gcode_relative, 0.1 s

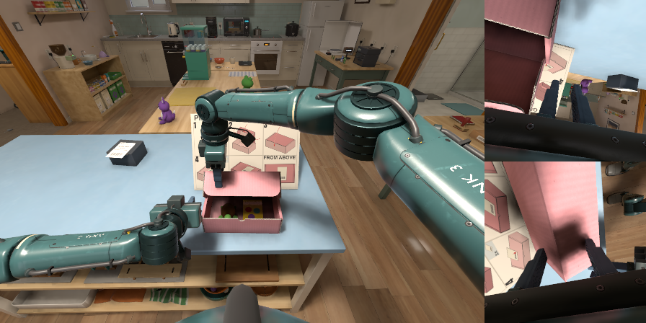R 528 66 201, 0 0 -100, -100 -2 0, 61. L 478 160 144, 87 5 -50, -5 100 0, 20. Base. Head 0 39. Camera 115 0 585, 78 0 -63, 0 -100 0

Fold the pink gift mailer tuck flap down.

T1 G91 G1 X-1.6 Y1.2 Z-1.3 A0.0 B0.2 C-0.2 S60.4
T2 G91 G1 X9.4 Y10.3 Z-0.3 A-0.2 B6.2 C-0.3 S20.3
